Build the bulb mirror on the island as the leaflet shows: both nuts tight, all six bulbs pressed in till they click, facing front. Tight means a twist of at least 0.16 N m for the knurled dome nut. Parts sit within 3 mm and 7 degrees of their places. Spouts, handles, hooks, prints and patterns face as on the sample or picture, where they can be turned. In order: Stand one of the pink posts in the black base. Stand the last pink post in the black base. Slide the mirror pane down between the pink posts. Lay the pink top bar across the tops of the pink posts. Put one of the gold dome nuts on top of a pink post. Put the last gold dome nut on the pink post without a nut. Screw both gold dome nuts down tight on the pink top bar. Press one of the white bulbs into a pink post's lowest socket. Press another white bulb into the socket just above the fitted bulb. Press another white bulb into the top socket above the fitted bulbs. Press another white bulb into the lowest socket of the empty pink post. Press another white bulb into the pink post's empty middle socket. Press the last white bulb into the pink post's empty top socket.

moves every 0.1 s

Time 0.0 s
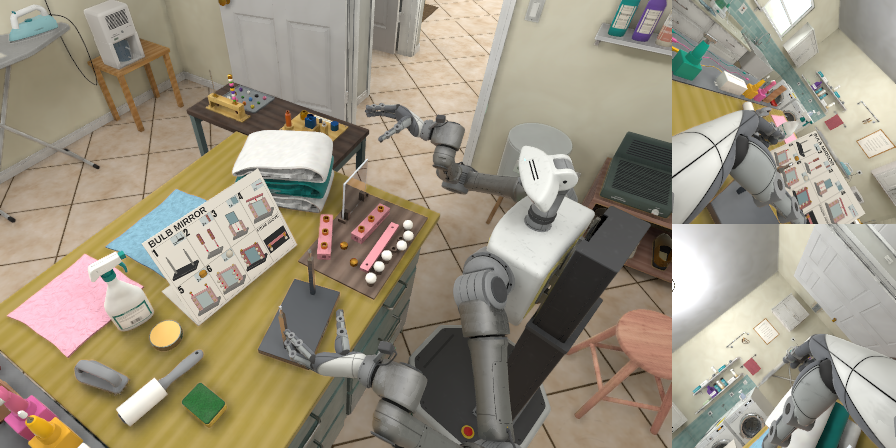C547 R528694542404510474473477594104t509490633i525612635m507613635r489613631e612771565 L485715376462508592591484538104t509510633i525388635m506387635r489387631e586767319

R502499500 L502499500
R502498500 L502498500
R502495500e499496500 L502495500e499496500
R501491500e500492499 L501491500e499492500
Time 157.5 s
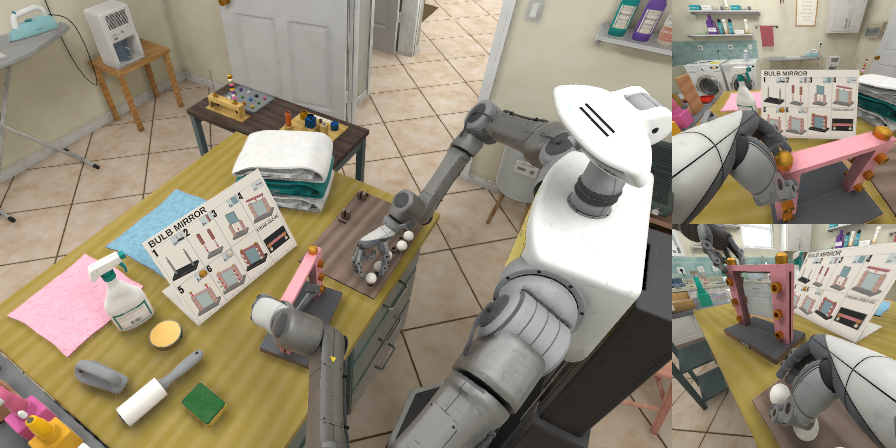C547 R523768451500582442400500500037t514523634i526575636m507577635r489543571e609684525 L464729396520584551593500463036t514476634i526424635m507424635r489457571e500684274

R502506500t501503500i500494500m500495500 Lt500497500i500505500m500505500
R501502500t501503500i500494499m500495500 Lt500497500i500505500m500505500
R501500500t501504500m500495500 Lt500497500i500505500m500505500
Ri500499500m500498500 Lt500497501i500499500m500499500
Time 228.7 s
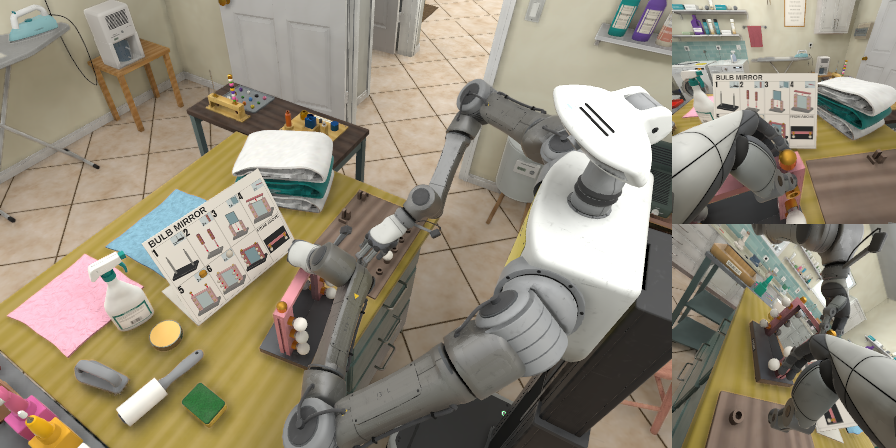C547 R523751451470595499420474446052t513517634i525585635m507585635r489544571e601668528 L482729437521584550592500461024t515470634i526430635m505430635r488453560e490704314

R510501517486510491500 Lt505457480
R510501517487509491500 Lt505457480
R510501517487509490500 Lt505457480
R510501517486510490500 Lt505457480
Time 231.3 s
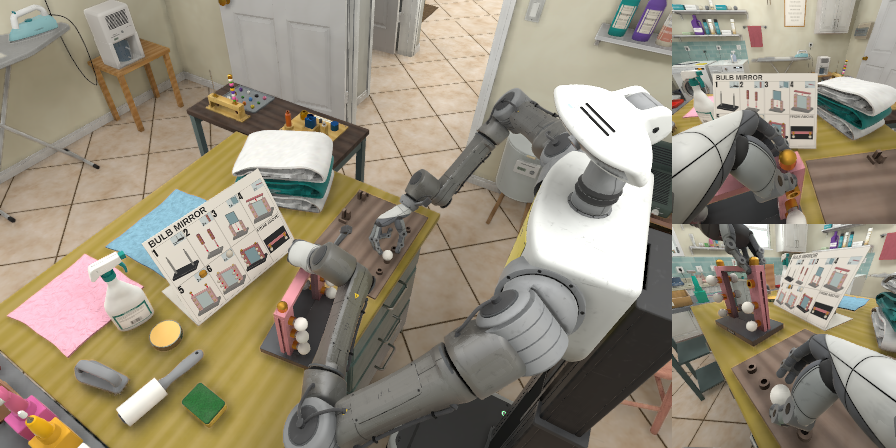C547 R538767474501582443400501500038t514523634i526576635m507576635r489544571e629677529 L482729437521584550592500461024t515470634i525430635m505430635r488453560e490704314

R500511499t500503500i500495500m500495500 Lt505457480
R500506498t500503500i500495500m500495500 Lt505457480
R500501499t501503500i500495500m500495500 Lt505457480
Rt501503500i500495500m499500500 Lt505457480
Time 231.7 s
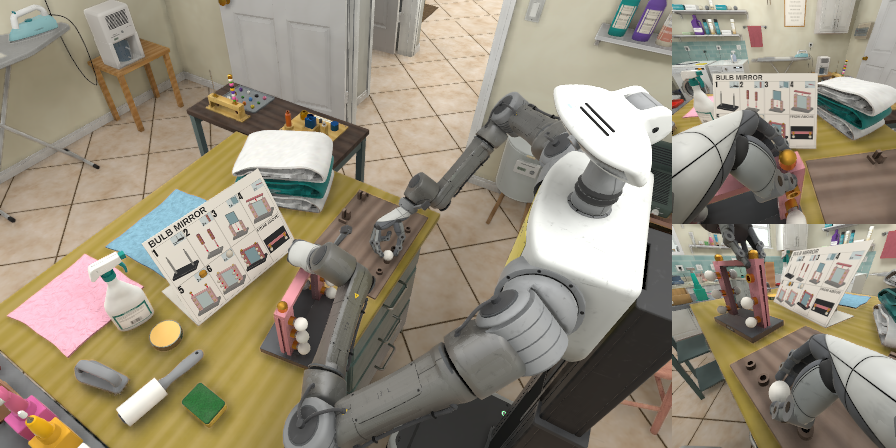C547 R538770474501582443400501500029t515526634i526571636m507572636r489544571e629679528 L482729437521584550592500461024t515470634i525430635m505430635r488453560e490704314

Rt501503501i500499500m500501500 Lt505457480
Rt500500501 Lt505457480
Rt501516496i498490497m500490497r500500499 Lt505457480
Rt503532488i497482494m499482493r500500497 Lt505457480
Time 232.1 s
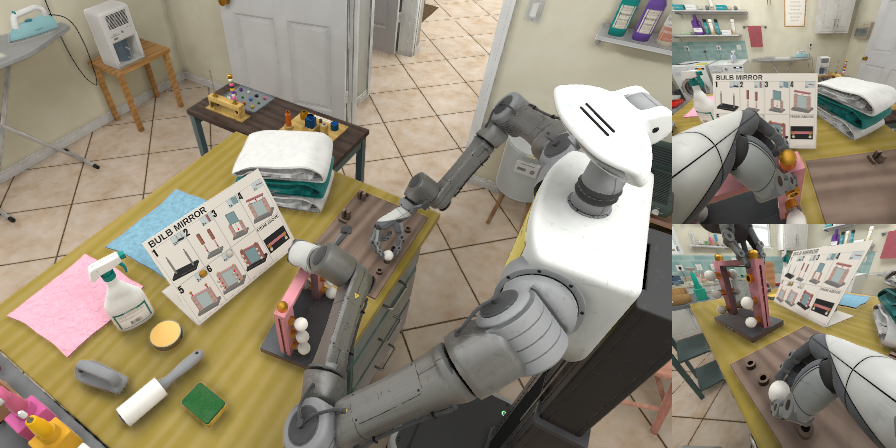C547 R538770474501582443400501500025t515529634i526570635m507571635r489544570e629679528 L482729437521584550592500461024t515470634i525430635m505430635r488453560e490704314

Rt505542481i496477491m499478490 Lt505457480
Rt504536484i497479492m499481491r500500497 Lt505457480
Rt502528490i498483494m499485494r500500497 Lt505457480
Rt502526490r500500497 Lt505457480
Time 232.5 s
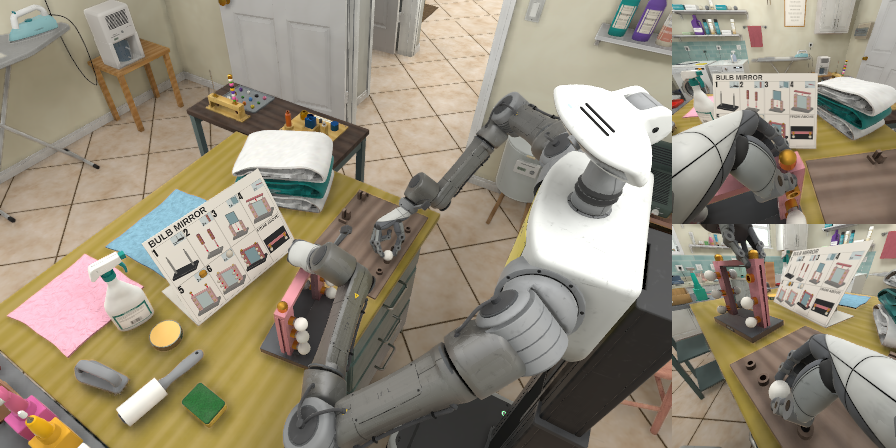C547 R538770474501582443400501500024t515530634i526569635m506570635r489544566e629679528 L482729437521584550592500461024t515470634i525430635m505430635r488453560e490704314

Rt502527490r500501497 Lt505457480
Rt502527490r500501497 Lt505457480
Rt502527490r500501497 Lt505457480
Rt502527490r500501497 Lt505457480
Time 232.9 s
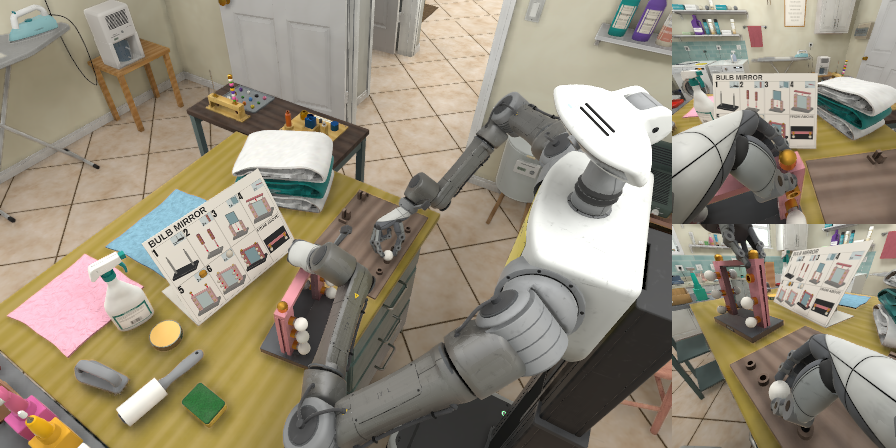C547 R538770474501582443400501500024t515530634i526569635m506570635r489545562e629679528 L482729437521584550592500462024t515470634i525430635m505430635r488453560e490704314

Rt501527490 Lt505457480
R500494498t501527490r500501499 Lt505457480
R500485498t501527490r500501499 Lt505457480i497523491
R499475497502499502500t501528490 Lt505457480
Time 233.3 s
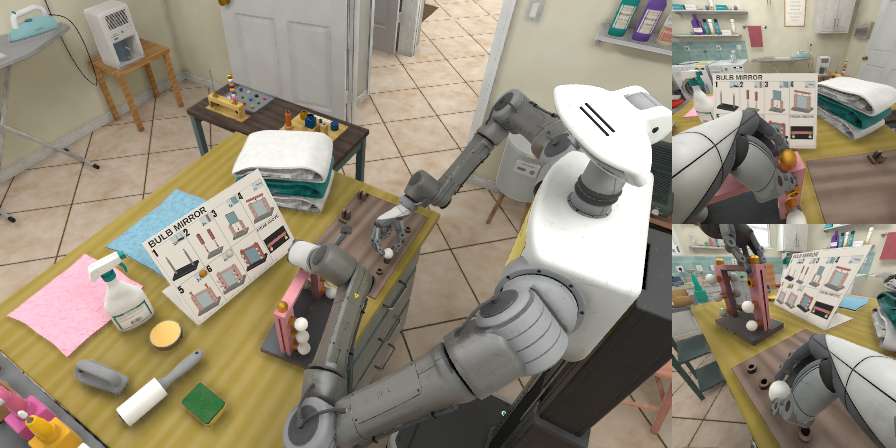C547 R537766474500582443400500500024t515529634i526569635m506570635r489546560e629677529 L482729437521584550592500462024t515470634i526430635m505430635r488453560e490704314

R497469493505497504500t501528490 Lt505457480
R494470488509494506500t501528490m500486494 Lt505457480
R491477484512492507500t502532488i497482494m500484493 Lt505457480
R489484482513491508500t502536485i497480493m500482492 Lt505457480
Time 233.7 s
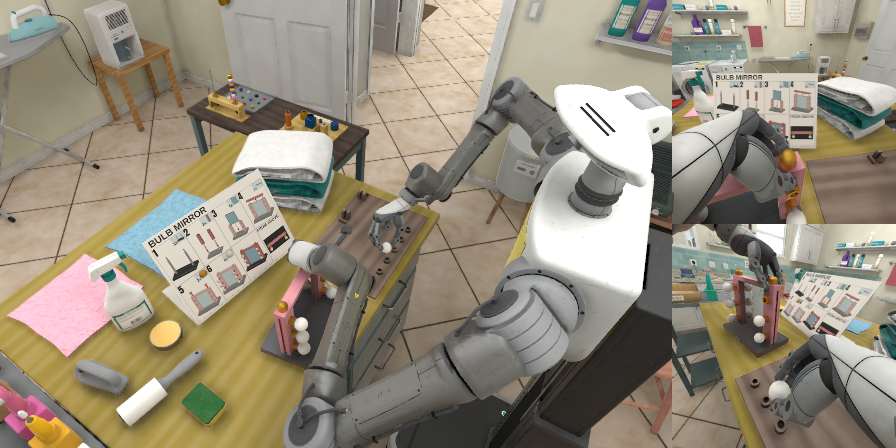C547 R534755469497589455401492490023t515530634i526568635m506570635r489546560e627669531 L482729437521584550592500462024t515470634i526430635m505430635r488453560e490704314

R489488481513490509500t502534486i497481493m500483492 Lt505457480
R490491481513490510500t501530489i497483494m500485494e479497500 Lt505457480
R490492481514490510500t501528490i496485494m500486494e476495500 Lt505457480
R490492482514491509500t501530489i496484494m500485494e475495499 Lt505457480
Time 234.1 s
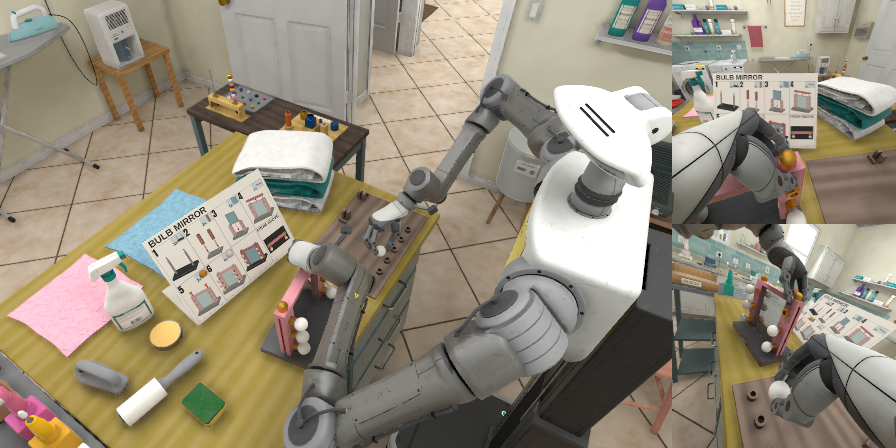C547 R529752462489596473405481473024t515529634i526569635m507570635r489546560e618667531 L482729437521584550592500462024t515470634i526430635m505430635r488453560e490704314

R490491481513491508500t501528489i497484494m500486494 Lt505457480
R491492482513491509500t500528490 Lt505457480
R491492482514490509500t500528490 Lt505457480
R491492482514490509500t500528490i497485495 Lt505457480
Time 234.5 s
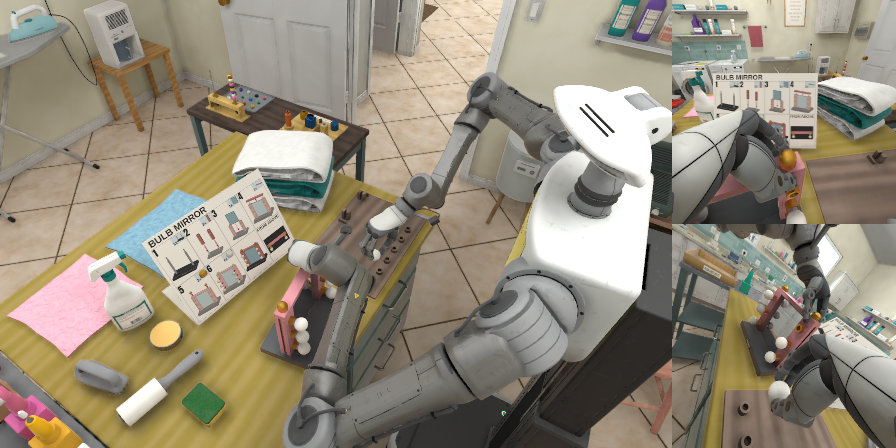C547 R525749456478597490413476456024t515529633i526568635m508570635r489546560e609664530 L482729437521584550592500462024t515470634i526430635m505430635r488453560e490704314

R490492482514491509500t500528490 Lt505457480
R490492481514491509500t500528490m499487494e469495493 Lt505457480
R490492482514491509500t500528490e469495492 Lt505457480
R491493482513491509500t500528490e470494492 Lt505457480
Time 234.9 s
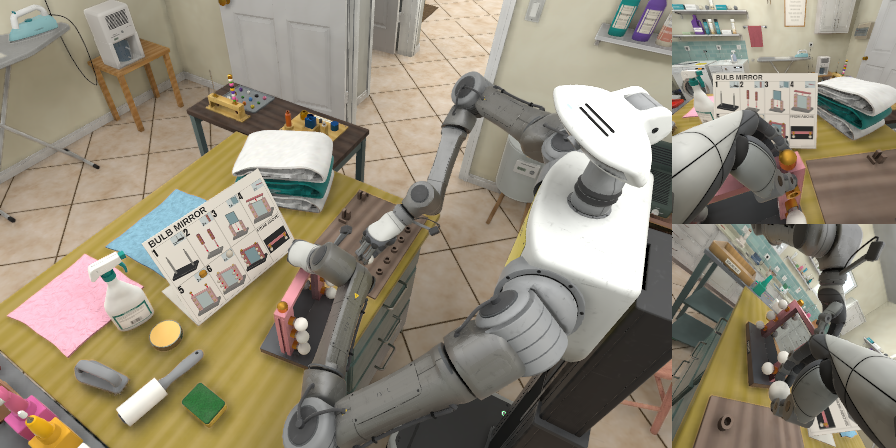C547 R520746449466594506423475441024t515529633i525569635m507570635r489546560e596662528 L482729437521584550592500462024t515470634i526430635m505430635r488453560e490704314

R492493482513491509500t500528490e471497490 Lt505457480
R491493482514491509500t500528490e471496490 Lt505457480
R491493483514490509500t500528490e471496488 Lt505457480
R491494483514490509500t500528490 Lt505457480
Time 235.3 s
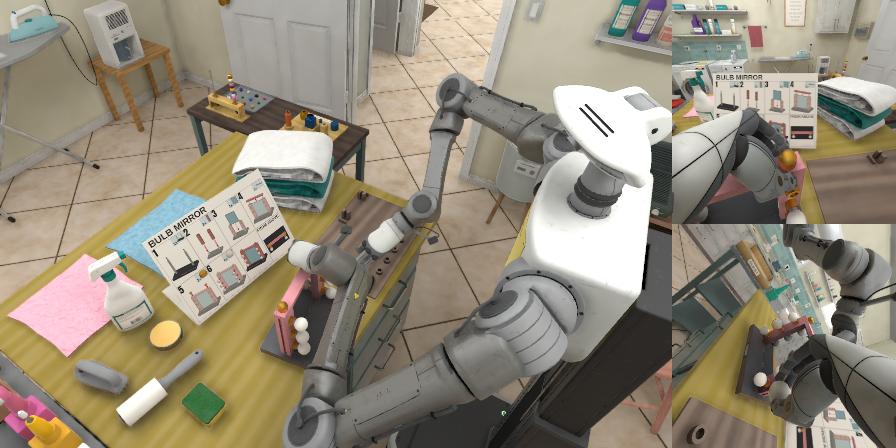C547 R515743442451586518436479426024t515529633i525569635m507570635r489546560e584661523 L482729437521584550592500462024t515470634i526430635m505430635r488453560e490704314

R491494483514491509500t500528490 Lt505457480
R491493482514491509500t500528490 Lt505457480
R491493483514491509500t500528490 Lt505457480
R490493483513491510500t500528490e473496483 Lt505457480
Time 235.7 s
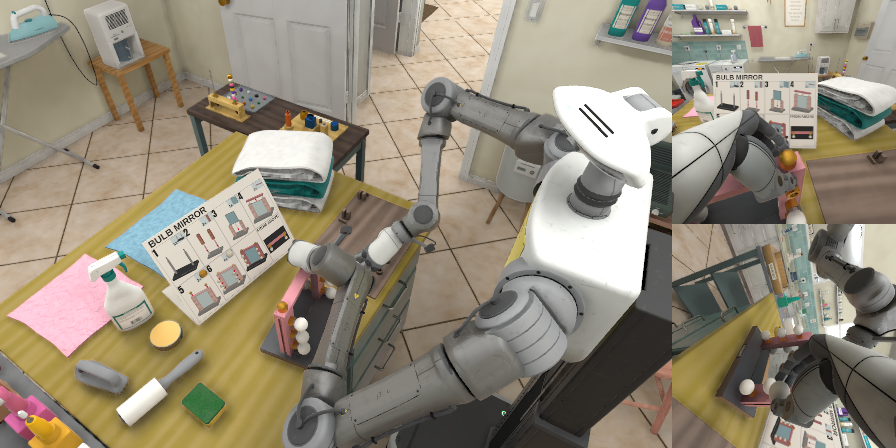C547 R510740436437573527449487415024t515529633i525569635m507570635r489546560e573660517 L482729437521584550592500462024t515470634i526430635m505430635r488453560e490704314

R490494484513491509500t500528490 Lt505457480
R488495486513491508500t500528490 Lt505457480
R485495489512492508500t500528490 Lt505457480
R483496494509494506500t499528490 Lt505457480
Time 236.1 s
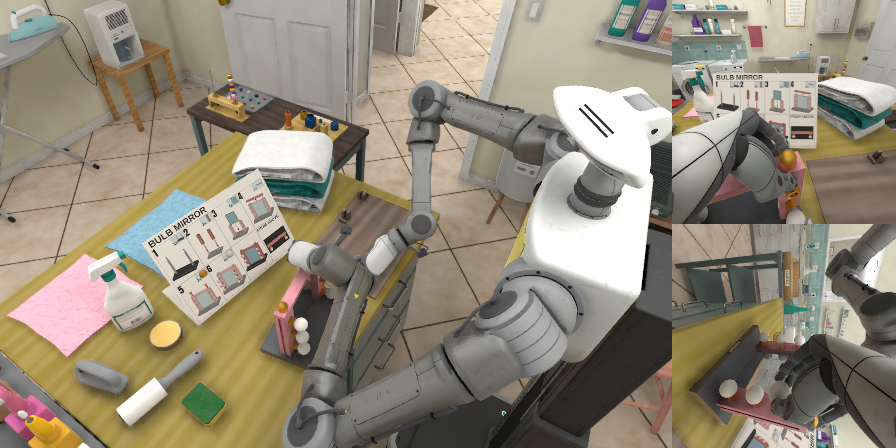C547 R504737430426560530461497408024t515529633i525569635m507570635r489546560e563658510 L481729437521584550592500462024t515470634i526430635m505430635r488453560e490704314

R484497500505497504500t499528490 Lt505457480
R490498502t499528490 Lt505457480
R496499502t499528490 Lt505457480
R500499501500499500500t499528490 Lt505457480
